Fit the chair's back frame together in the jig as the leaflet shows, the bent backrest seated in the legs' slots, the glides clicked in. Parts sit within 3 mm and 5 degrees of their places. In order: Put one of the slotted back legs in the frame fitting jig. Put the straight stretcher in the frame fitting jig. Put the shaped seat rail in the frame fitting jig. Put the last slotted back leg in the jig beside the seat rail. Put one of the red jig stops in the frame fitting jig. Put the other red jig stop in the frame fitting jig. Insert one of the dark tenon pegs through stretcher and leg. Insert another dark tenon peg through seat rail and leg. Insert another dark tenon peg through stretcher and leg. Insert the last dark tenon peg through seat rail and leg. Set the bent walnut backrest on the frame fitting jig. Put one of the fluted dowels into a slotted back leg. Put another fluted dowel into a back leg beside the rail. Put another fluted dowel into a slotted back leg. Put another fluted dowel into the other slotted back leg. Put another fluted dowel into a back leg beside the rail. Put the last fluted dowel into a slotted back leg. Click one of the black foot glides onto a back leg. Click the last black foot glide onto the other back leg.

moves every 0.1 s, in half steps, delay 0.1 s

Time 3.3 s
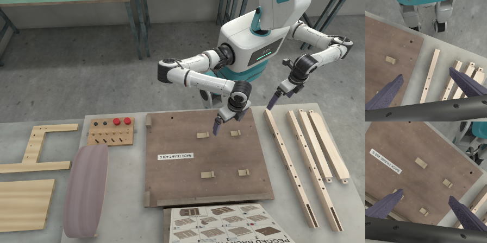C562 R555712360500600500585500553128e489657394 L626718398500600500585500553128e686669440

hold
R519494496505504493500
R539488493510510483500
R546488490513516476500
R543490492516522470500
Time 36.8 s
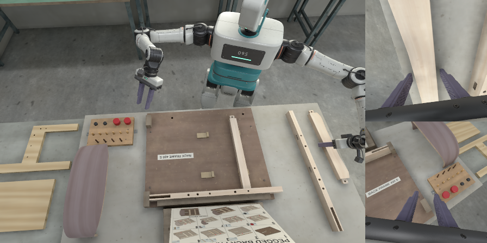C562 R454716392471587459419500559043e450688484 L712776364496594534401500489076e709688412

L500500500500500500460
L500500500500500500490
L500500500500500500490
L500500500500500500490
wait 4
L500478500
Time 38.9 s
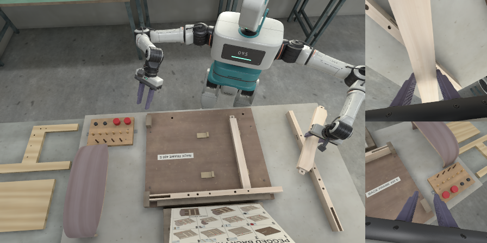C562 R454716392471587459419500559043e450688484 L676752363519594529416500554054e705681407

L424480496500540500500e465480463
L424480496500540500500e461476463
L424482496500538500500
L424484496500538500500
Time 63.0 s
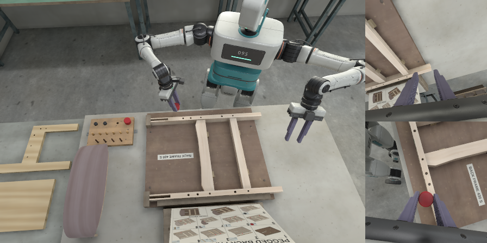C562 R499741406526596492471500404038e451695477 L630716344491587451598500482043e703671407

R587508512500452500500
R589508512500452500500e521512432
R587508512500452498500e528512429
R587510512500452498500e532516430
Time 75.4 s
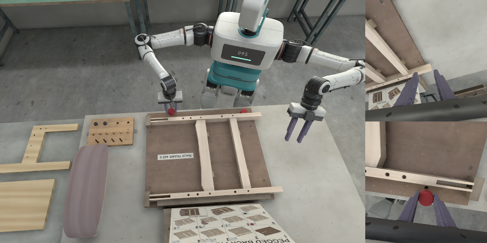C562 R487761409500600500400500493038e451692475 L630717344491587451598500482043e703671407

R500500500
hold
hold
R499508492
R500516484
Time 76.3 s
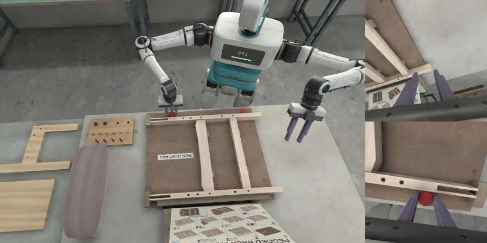C562 R488766406500600500400500494038e452694473 L630716344491587451598500482043e703671407

R500516500
R500514500
hold
hold
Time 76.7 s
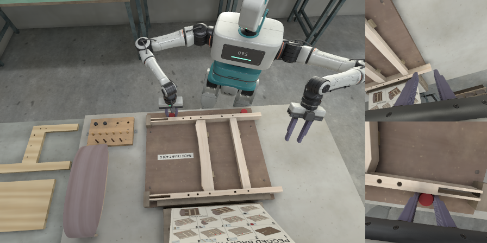C562 R488770406500600499400500494038e452695472 L630716344491587451598500482043e703671407

R500502500500500500516
hold
hold
hold
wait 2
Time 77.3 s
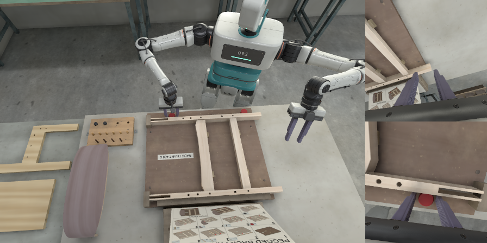C562 R488770406500600500400500494054e452695472 L630717344491587451598500482043e703671407

R500496500
R500476500
R500454500
R500438500
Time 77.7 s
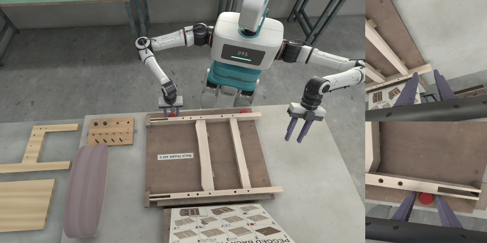C562 R488767406500600499400500494054e452695472 L630716344491587451598500482043e703671407

R500428500
R496414497498502500500
R491402495496506501500
R481396491494512503500
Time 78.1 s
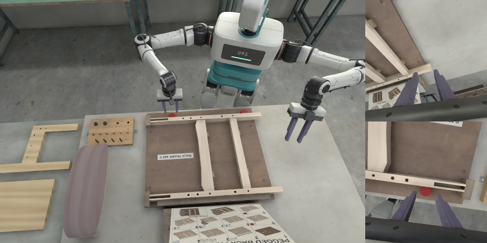C562 R487749406500600498400500495054e451690473 L630717344491587451598500482043e703671407

R471400488490516503500
R462410483483522504500
R454420480481528506500e498474518
R451436477479530507500
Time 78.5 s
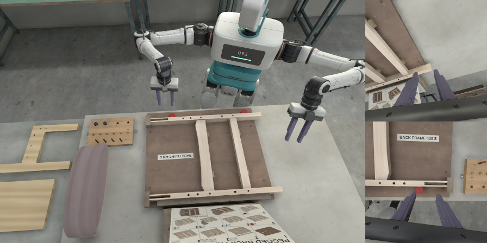C562 R480728403496599488400497509054e451685475 L630716344491587451598500482043e703671407

R449452477479528507500
R448464479479528507500
R448470479479528507500
R451478477477528507500
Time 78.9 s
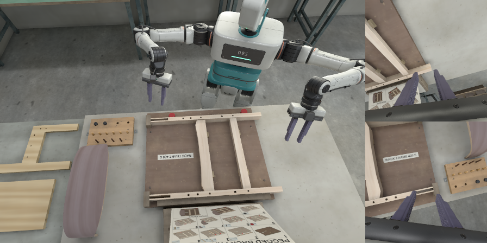C562 R469718398487596474405496532054e450682479 L630717344491587451598500482043e703671407

R450484479477530507500
R450494481479528507500
R454500482481524506500
R466506485485518504500
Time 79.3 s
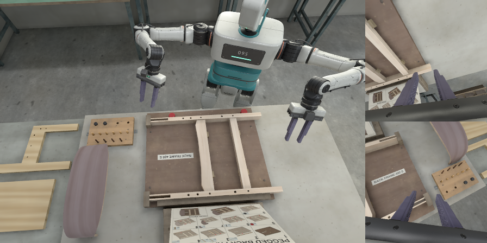C562 R458715394476590463414498552054e450682484 L630716344491587451598500482043e703671407

R477510491490514503500
R488508496
hold
R500500500500500502500
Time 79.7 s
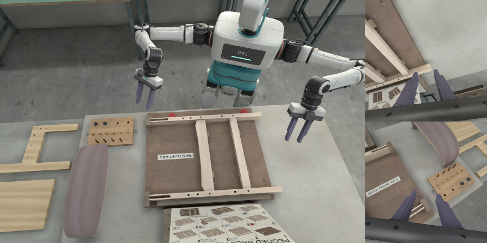C562 R453717392471587459419501559054e450684486 L630716344491587451598500482043e703671407

hold
hold
hold
B500500496
B499500490
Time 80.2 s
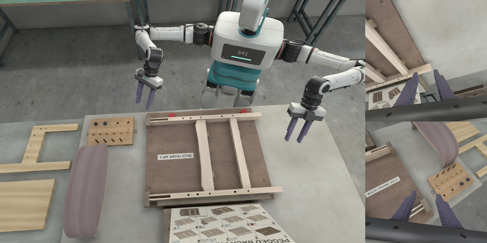C562 R453717392470586459419500559054e450684486 L630716344491587451598500482043e703671407

B499500482
B499500474
R500500502 L498500500 B498500466
B498500460
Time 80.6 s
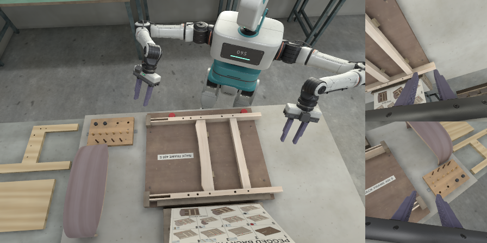C562 R449717399468586461422500563054e450684493 L623716342489587451597500477043e699671402

B498500453
R498500500 B497500447
L498500500 B497500442
R500500502 B497500437
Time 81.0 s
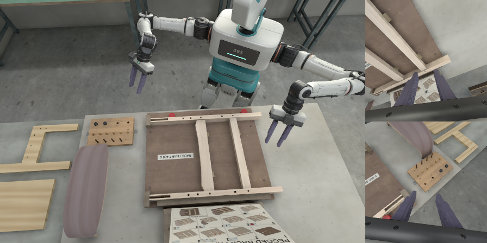C562 R438717425462586467434500575054e455684521 L599717340481587454592500462043e682671384

R500500502 B496501432
B496501427
B496500424
L498500500 B496500422
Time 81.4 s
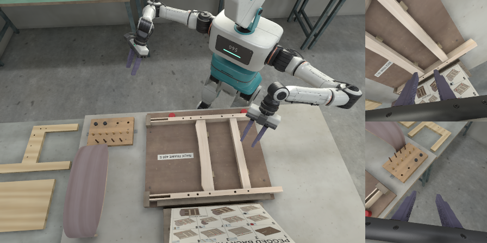C562 R430717455457586474448500586054e464684543 L573717342473587458584500445043e666670371

B496500420
B496500418
B496500417
B496501418
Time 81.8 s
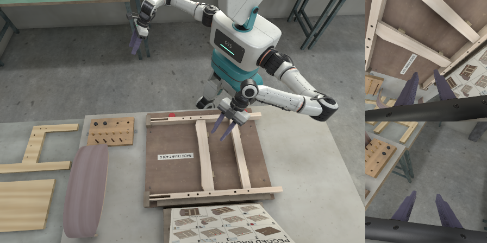C562 R429717496452586485471500596054e483684574 L540717352464587466568500427043e636670358

B496501419
R502500500 B495500420
B496500422
B496500425
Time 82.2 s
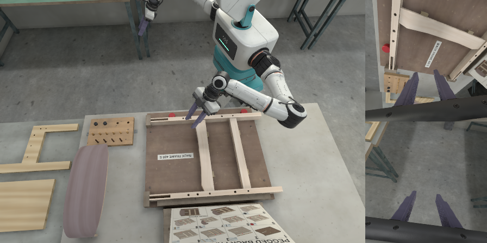C562 R438717537450586498496500600054e510684599 L509717369456587476548500412043e605670351

B496500429
B496500433
R500500500 B497501437
B497501443
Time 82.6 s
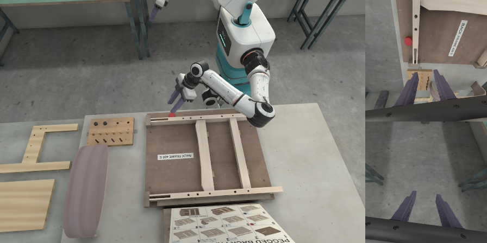C562 R454717571450586509518500598054e538684615 L487717392452587486527500404043e576670353

R498500498 L500500498 B498500449
L502500498 B498500455
B498500461
B498500469
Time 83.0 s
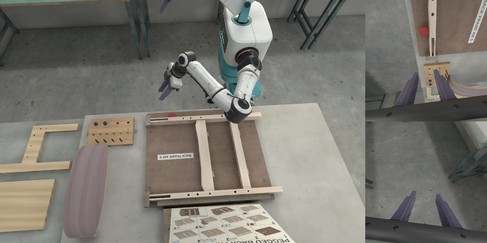C562 R472717594453586517535500594054e564684624 L473717412451587495510500400043e552671359

L500500498 B499500476
R498500498 L500500498 B499500483
R496500497 L500500498 B500500491
B502500498
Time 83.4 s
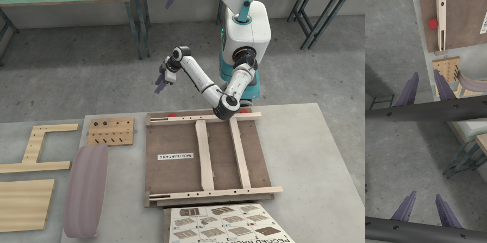C562 R480717602454586520541500591054e571684625 L469717420450587498503500400043e546671361

B508500500
B518500500
B528500500
B537500501
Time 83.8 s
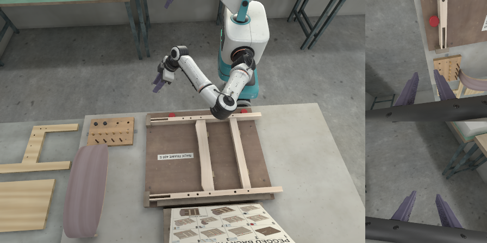C562 R477716602454586521541500591054e567684625 L466716420450587499503500400043e542671361

B546500501
B553500501
B558500501
B563500501
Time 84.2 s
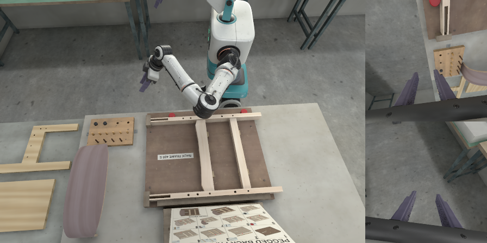C562 R457717604454586521541500591054e548684627 L446716421450587498503500400043e523671362

B566500501
B567500501
B567500501
B565500501
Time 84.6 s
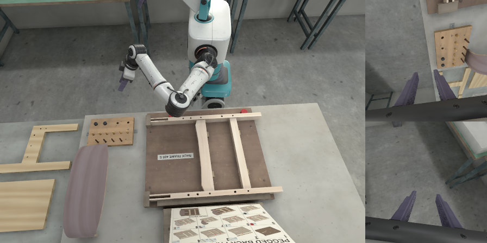C562 R424717605454587520540500591054e511684629 L414717423450587498503500400043e488671365

B562500501
B558500501
B552500500
B544500500
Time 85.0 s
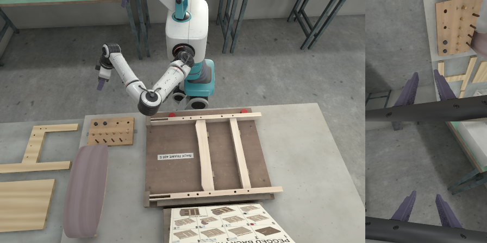C562 R399717607454587520540500592054e491684630 L390717425450587498504500400043e468671366

B536500501
B528500501
B518500500
B508500500
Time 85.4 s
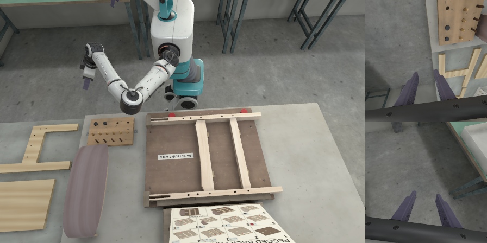C562 R382717608454587520540500592054e474684631 L373717425450587498504500400043e451671367

B502500504
B501500511
B503500520
B506500528
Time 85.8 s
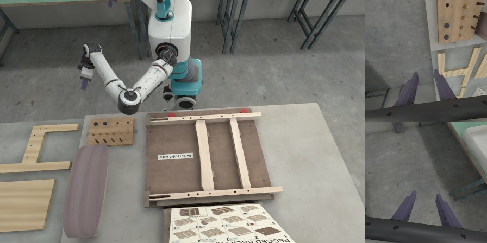C562 R378717605454586519538500592054e467684631 L373716423450587497506500400043e453671366

R498500498 L500500498 B508500537
B509500545
R498500498 L500500498 B510501553
B511501559
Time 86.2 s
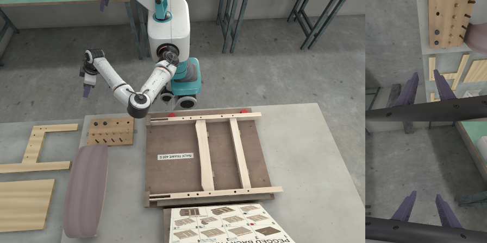C562 R364717592452587514528500596054e452684627 L378716410451587492516500401043e462671362

L500502498 B512501565
L502500498500498500500 B513501570
R500500498500498500500 B514501574
B514501577
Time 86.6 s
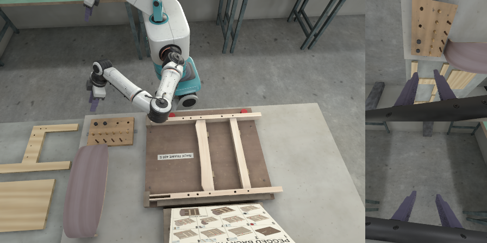C562 R343717564450587505509500600054e421684615 L392716388453587482536500407043e484671357

B514501579
B515501580
B515501580
B514501580
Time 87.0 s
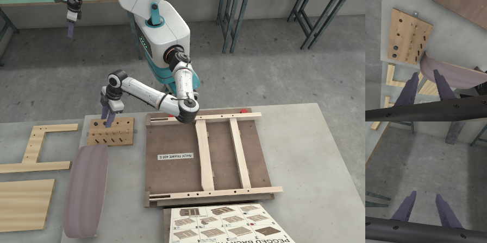C562 R324717524451587492484500599054e388684593 L414716365459587471557500418043e511671357

B514501578
B514501575
B513501571
B512501566
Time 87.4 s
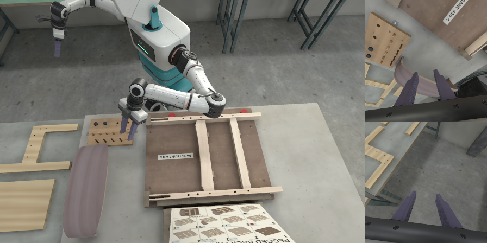C562 R316717476455587480459500591054e357684556 L445716347468587462577500436043e543671366

L500500500 B511500560
B510500554
R498500502 B509500547
B507501539
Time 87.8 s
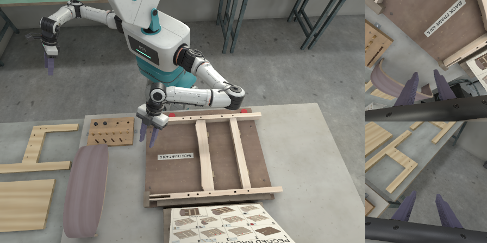C562 R317717443459587472443500582054e344684531 L467716339475587456587500451043e559671376

L500500500 B506501531
R502500502 B504500522
R500500502 L498500500 B503499513
R497500504500502500500 L496500501500502500500
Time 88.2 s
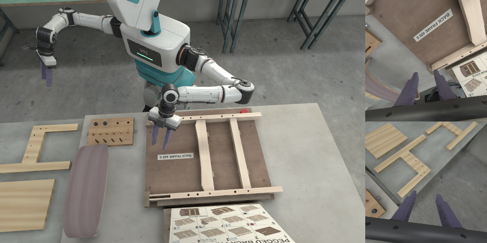C562 R320717428461587468436500577054e340684520 L479717337479587455591500459043e566671380

hold
hold
hold
hold
